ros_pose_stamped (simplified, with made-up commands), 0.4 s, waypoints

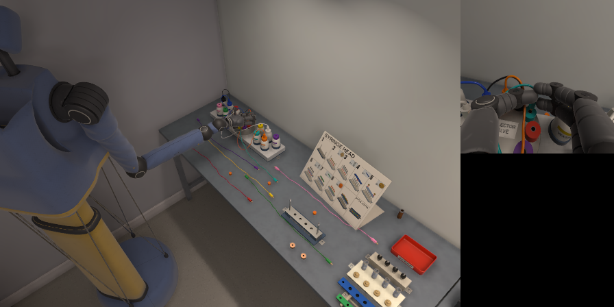R 788 -721 145, 74 -61 -29, -59 -79 16, 0, tips 0 -10 159, 15 3 160, -15 9 162. Base. Camera -764 -1083 1402, 67 24 -70, 23 -97 -10
pose: {position: {x: 0.7877, y: -0.7206, z: 0.1447}, orientation: {x: 0.776, y: -0.206, z: 0.542, w: 0.249}}
gripper: {position: 0.0000}
thumb: {thumb_x: 0.0000, thumb_y: -0.0101, thumb_z: 0.1587}
index: {index_x: 0.0152, index_y: 0.0030, index_z: 0.1600}
middle: {middle_x: -0.0152, middle_y: 0.0088, middle_z: 0.1623}
base: {forward: 0.0000, left: 0.0000, turn_left: 0.000}

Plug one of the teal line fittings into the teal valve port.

pose: {position: {x: 0.7881, y: -0.7201, z: 0.1378}, orientation: {x: 0.787, y: -0.195, z: 0.529, w: 0.252}}
thumb: {thumb_x: 0.0000, thumb_y: 0.0015, thumb_z: 0.1516}
index: {index_x: 0.0152, index_y: -0.0058, index_z: 0.1548}
middle: {middle_x: -0.0152, middle_y: -0.0022, middle_z: 0.1548}
